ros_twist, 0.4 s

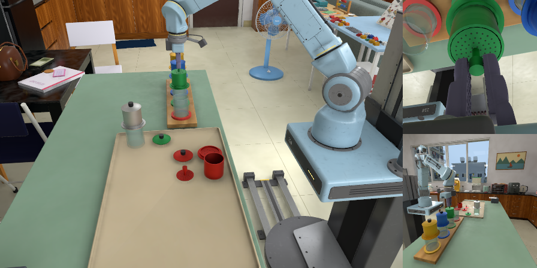R 547 -323 1005, 0 -1 -100, -2 -100 1, 12. Base. Camera 587 825 1428, -9 -84 -54, -99 11 0

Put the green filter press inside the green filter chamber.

twist: {linear: {x: 0.000, y: 0.002, z: -0.084}, angular: {x: 0.00, y: 0.00, z: 0.00}}
gripper: {position: 0.000}
cmd_vel: {linear: {x: 0.000, y: 0.000}, angular: {z: 0.000}}
